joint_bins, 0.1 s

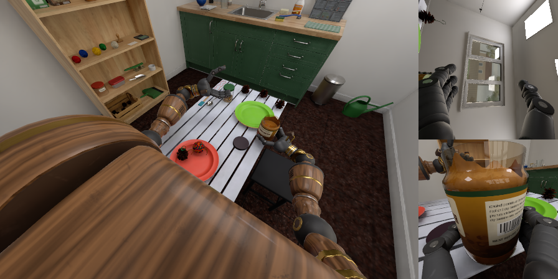R joints 34 -7 42 86 -65 -13, 699 61 70, 34 94 -6, 94 -34 0, 83, tips 0 -50 145, 23 52 146, 0 51 147, -23 51 147. L joints 29 31 61 -46 67 -83, 709 346 274, 58 -76 28, -3 33 94, 114, tips 0 67 145, 23 -65 147, 0 -65 147, -23 -65 147. Torso joints 679. Camera 113 42 673, 49 33 -80, 56 -83 0

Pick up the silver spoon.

128 128 128 128 128 128 138 128 128 128 128 128 128 128 128 128 128 128 128 127 128 128 131 124 132 230 128 128 128 128 128 128 128 128 128 128 128 128 128
